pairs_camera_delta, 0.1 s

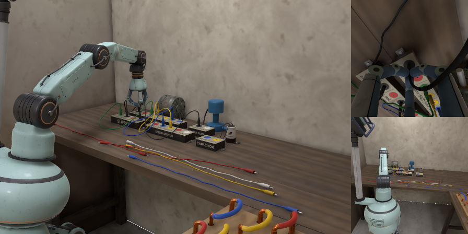R -189 -54 2089, 1 96 27, 98 4 -21, 4, tips 0 -10 130, 8 5 131, -9 5 130. Base. Camera 560, -1 -96 -26

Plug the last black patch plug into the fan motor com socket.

position x=+0 y=+1 z=+1 rotation rx=-0.5 ry=-0.1 rz=+0.2 grip=-4 thumb thumb_x=+0 thumb_y=+12 thumb_z=-7 index index_x=-17 index_y=-10 index_z=-13 middle middle_x=+16 middle_y=-9 middle_z=-12 | base forward=+0 left=+0 turn_left=+0.0
